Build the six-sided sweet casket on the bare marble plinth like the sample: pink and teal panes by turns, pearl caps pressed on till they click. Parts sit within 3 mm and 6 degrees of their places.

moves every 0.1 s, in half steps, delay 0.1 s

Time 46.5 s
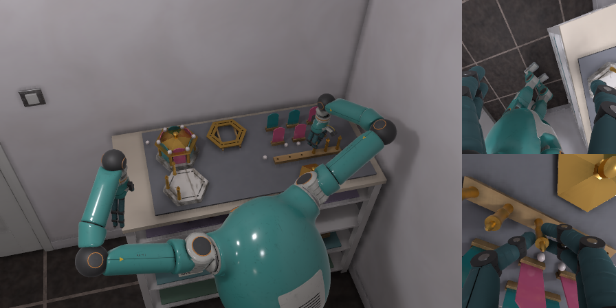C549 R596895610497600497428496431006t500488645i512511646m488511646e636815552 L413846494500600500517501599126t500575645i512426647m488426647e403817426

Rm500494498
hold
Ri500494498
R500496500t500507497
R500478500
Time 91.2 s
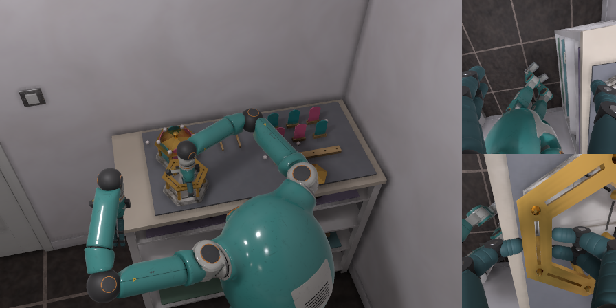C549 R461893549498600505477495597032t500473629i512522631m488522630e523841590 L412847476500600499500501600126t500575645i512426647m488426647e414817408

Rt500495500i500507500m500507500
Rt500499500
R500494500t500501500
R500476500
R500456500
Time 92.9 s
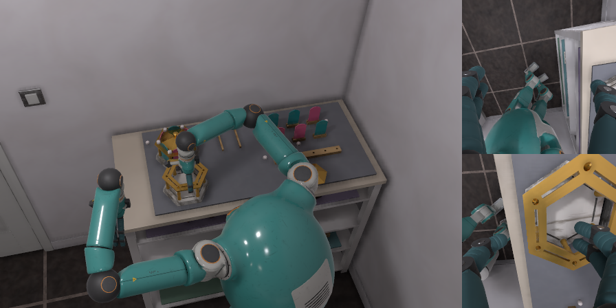C549 R461881549498600505477495597096t500445646i512557647m488557647e523834589 L412846476500600499500501600126t500575645i512426647m488426647e414817408

hold
Ri500502500m500502500
Rt500501500i500499500m500499500
R506500506t500509500i500490500m500490500
R517500513t500512500i500488500m500488500e521494512
R527500523t500510499i500489499m500489499
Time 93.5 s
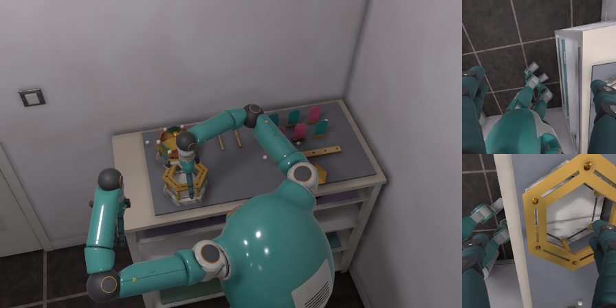C549 R462881550498600505477495597126t500428646i512571647m488571647e524834590 L412846476500600499500501600126t500575645i512426647m488426647e414817408

R536498530t500508499i500489499m500489499
R541500535497500499500t500507500i500489500m500489500
R544500538t500506500i500488500m500487500
R546498537t500506500i500487500m500487500
R546498537t500507500i500488500m500488500
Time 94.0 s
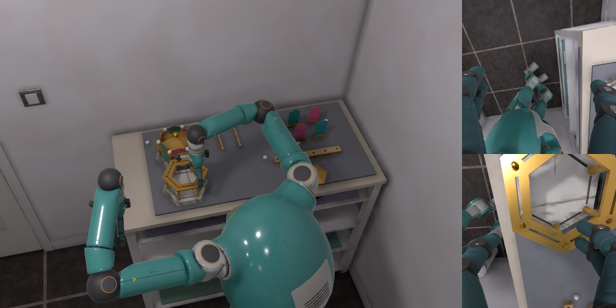C549 R471881558498600503477496597092t500442646i512552647m488552646e535834596 L412846476500600500500500600126t500575645i512426647m488426647e414817407

R547500539t500508500i500488500m500488500
R547500539t500509500i500488500m500488500
R547498539t500509500i500488500m500488500
R547500539t500509500i500488500m500488500
R546500537t500509500i500488500m500488500
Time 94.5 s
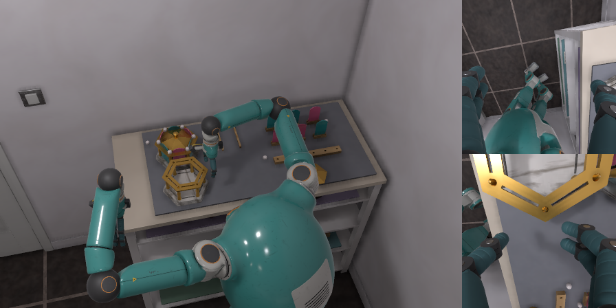C549 R484881569498600503477496597063t500454646i512534647m488534646e551835601 L412846476500600500500500600126t500575645i512426647m488426647e414817407

R546500537t500511500i500495500m500495500e561492505
R547498539499498498500t500512500i500495500m500495500
R547498539t500512500
R547500539t500501500i500498500m500498500
R547500539t500513496i500489497m500489497
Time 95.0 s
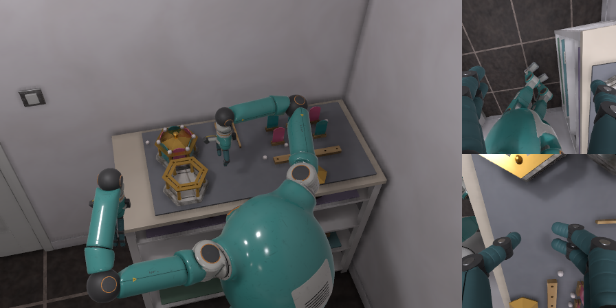C549 R497880579499600503476497597036t500470646i512523647m488523646e568834602 L412846476500600500500500600126t500575645i512426647m488426647e414817407

R546500537498500501500t500505500i500499500m500499500
R547498539t500512497i500493498m500493498
R545498540t500499501i500505501m500505501
R545500540t500498501i500504501
R547500539499502498500
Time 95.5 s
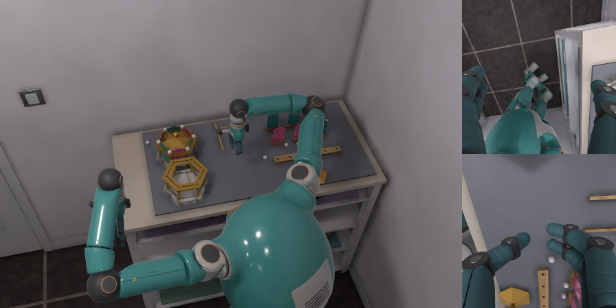C549 R510880590498600502476498597019t500481644i512517645m488517645e584833600 L413846476500600500500500600126t500575645i512426647m488426647e414817407

R546500537
R547498539
R547500539
R547500539
R545500540
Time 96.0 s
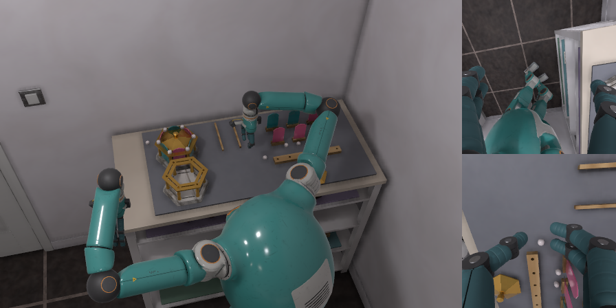C549 R523880601499600501477499597027t500477645i512522646m488522646e598830595 L412846476500600500500500600126t500575645i512426647m488426647e414817407

R547498539
R546498537499498498500
R546500537
R547500539
R547500539
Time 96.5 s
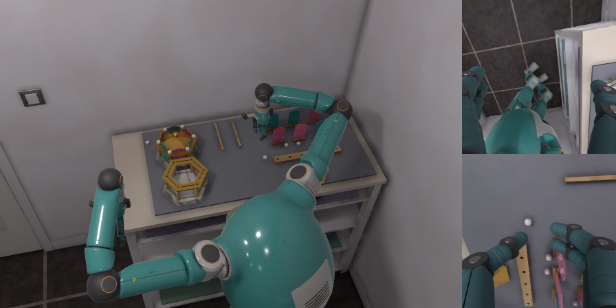C549 R535880611500600501476499597027t500477645i512522646m488522646e607827590 L412846476500600500500500600126t500575645i512426647m488426647e414817407

R547500539
R547500539
R544500538
R542500537
R538500531
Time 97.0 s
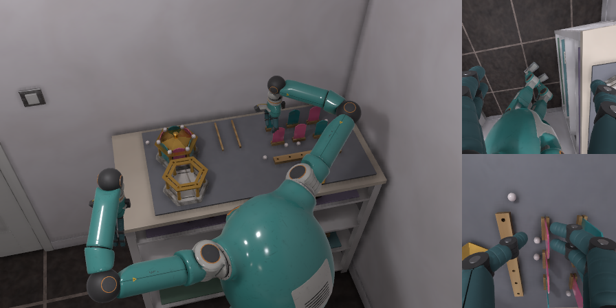C549 R548880622500600500476499597027t500477645i512522646m488522646e613825585 L412846476500600500500500600126t500575645i512426647m488426647e414817407

R532500525
R526502521
R517502513
hold
hold
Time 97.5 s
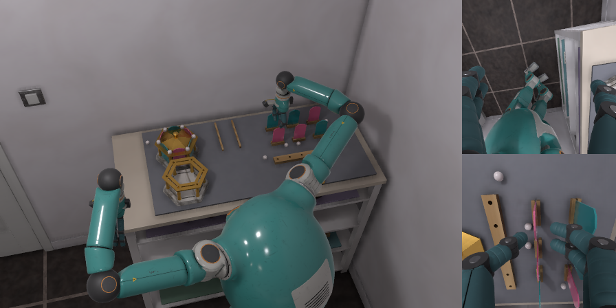C549 R556880628500600500476500597027t500477645i512522646m488522646e616823582 L412846476500600499500501600126t500575645i512426647m488426647e414817407

R499502498t500501500i500499500
R501512496500502500500t500505500i500495500m500496500
R501522491503502501500
R502530489504502501500t500505500i500495500
R502532493t500505500i500495500m500496500
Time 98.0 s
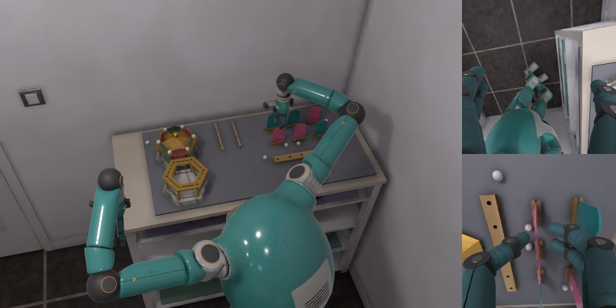C549 R556883628499600501477499597021t500481645i512518646m488519646e616823582 L412846476500600499500501600126t500575645i512426647m488426647e414817407

R501526497t500505500i500495500m500496500
R500518500t500505500i500495500
Rt500505500i500495500m500496500
Rt500505500i500495500m500496500
Rt500505500i500495500m500496500
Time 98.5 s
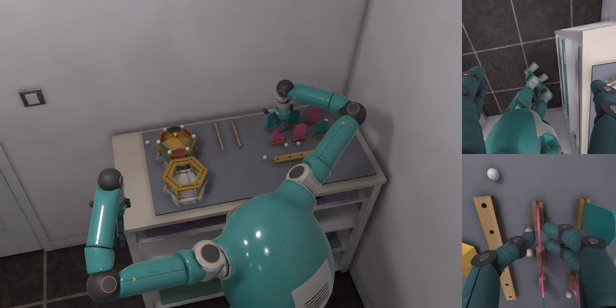C549 R557889627500600502478498597008t500488645i512512647m488514646e617823581 L412846476500600499500501600126t500575645i512426647m488426647e414817408

R500500500t500505500i500495500m500496500
Rt500501500i500499500m500496501
Rt500499500m500496501
Ri500500499m500495500
Rt500504499i500497499m500498499
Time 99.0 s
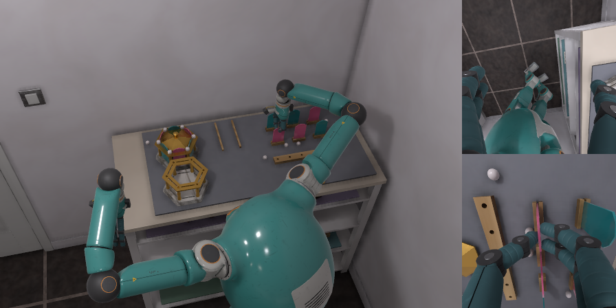C549 R557889627499600502478497597001t500491646i512509647m488509647e617823581 L412846476500600499500501600126t500575645i512426647m488426647e414817407

R500496500t500510496i500493497m500496497
R500478500t500514494i500490496m500493496
R497460499t500514493i500489495m500491495
R487460494500496500500
R472470486500492500500t500512494
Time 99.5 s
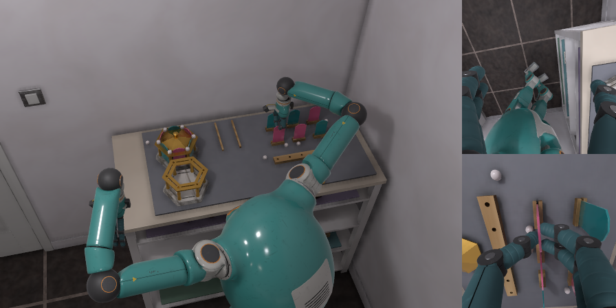C549 R557884627499600503477497597000t500493645i512508647m488508646e617822581 L412846476500600499500501600126t500575645i512426647m488426647e414817408

R447476476500488500500
R427478466500482500500
R413478460500478500500e454514539
R407476457500476500500e443514543
R405474456501474502500
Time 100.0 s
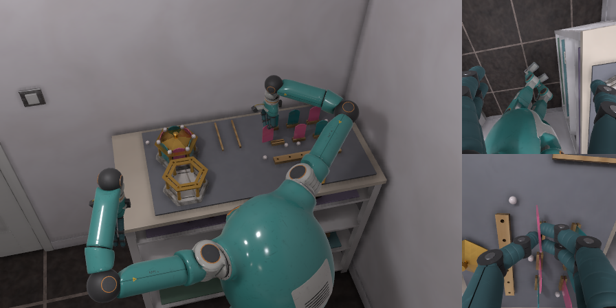C549 R541877619499600503464497593000t500493645i512508646m488508646e610826587 L413846476500600499500501600126t500575645i512426647m488426647e414817407

R407478455500476500500
R407476455500476500500
R404478454498476501500
R405476456499476503500
R407476455501476502500
